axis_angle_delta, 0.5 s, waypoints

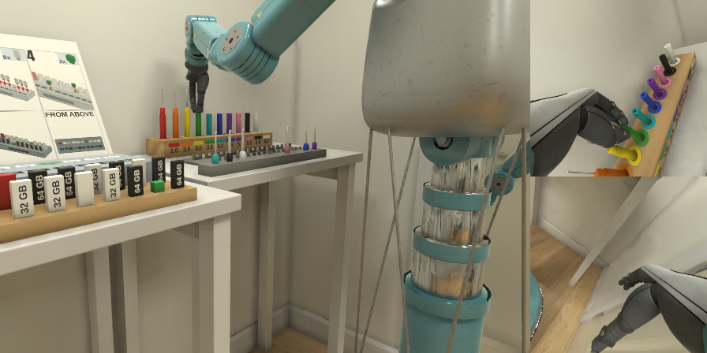R 151 -290 570, 1 0 -100, 100 1 1, 96, tips 15 -12 123, 21 106 124, 4 106 125. L 620 254 925, 3 -1 -100, -96 27 -3, 7, tips 15 -36 124, 24 -57 126, 6 -58 126. Base. Camera -417 802 962, 78 -59 -19, -60 -80 2

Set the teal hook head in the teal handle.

right thumb: 0.0 0.0 0.0; index: 0.0 0.0 0.0
left position: -2.2 0.6 6.9; rotation: 0.13 0.14 -0.98 3.7; gripper: 2.3; thumb: 0.0 0.8 0.0; index: 0.0 -0.8 0.0; middle: 0.0 -0.7 0.0
base: 0.0 0.0 0.0
